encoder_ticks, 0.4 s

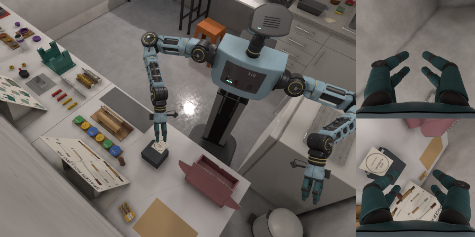R joints 15 84 -32 127 61 -40 15, 478 -261 238, 59 32 -74, 61 42 67, 66, tips 19 -41 131, 19 41 131, -19 42 131, -19 -42 131. L joints 27 96 -25 126 49 -61 24, 521 426 388, 75 27 -61, -65 48 -58, 25, tips 19 21 131, 19 -21 131, -19 -21 131, -19 21 131. Torso joints 810. Base. Camera 953 -18 1253, -51 -17 -84, -42 91 7
2213,3002,1686,3497,2747,1598,2220,66,19,-41,131,19,41,131,-19,42,131,-19,-42,131,2359,3140,1765,3484,2603,1352,2322,25,19,21,131,19,-21,131,-19,-21,131,-19,21,131,810,0,0,2048

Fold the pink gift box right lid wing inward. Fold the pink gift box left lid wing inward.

2228,2971,1688,3493,2741,1554,2232,61,19,-35,131,19,35,131,-19,36,131,-19,-36,131,2361,3083,1789,3470,2614,1297,2281,25,19,21,131,19,-21,131,-19,-21,131,-19,21,131,810,0,0,2048
